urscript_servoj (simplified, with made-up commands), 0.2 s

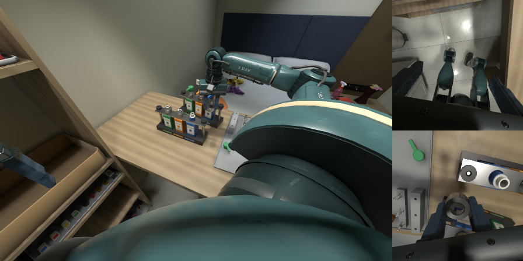R joints 57 82 -52 100 -93 96 -119, 400 -466 194, 1 1 -100, 70 71 2, 37. L joints 155 26 -132 120 -40 67 -119, 334 112 331, 0 0 -100, 0 -100 0, 110. Torso joints 416. Base. Head -45 45. Camera 87 -58 546, 50 -50 -71, -71 -71 0
right: servoj([0.9952, 1.4320, -0.8991, 1.7495, -1.6197, 1.6671, -2.0705])
right: rq_move(170)
left: servoj([2.6986, 0.4552, -2.2974, 2.0910, -0.6895, 1.1646, -2.0835])
left: rq_move(0)
set_torso([0.416])
set_base([0.000, 0.000, 0.0000])
set_head([-0.7864, 0.7840])

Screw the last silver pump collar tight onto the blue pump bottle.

right: servoj([1.1199, 1.2776, -0.9314, 1.7077, -1.6589, 1.7759, -2.2227])
right: rq_move(178)
left: servoj([2.6996, 0.4563, -2.2966, 2.0895, -0.6879, 1.1675, -2.0849])
set_torso([0.415])
set_base([0.000, 0.000, 0.0001])
set_head([-0.7841, 0.7840])
